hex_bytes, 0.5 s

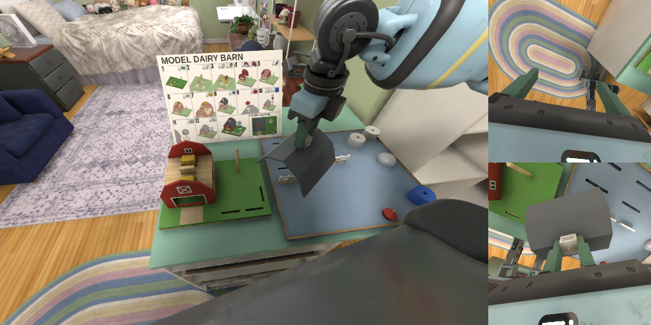R 136 273 300, 1 100 0, 70 0 72, 27. L -464 271 66, 0 100 0, 95 0 31, 110. Base. Head -18 50. Camera 477, 0 77 64, 100 0 0

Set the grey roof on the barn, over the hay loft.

C104056D97F6802373DB5800800800800800800000800800800800800
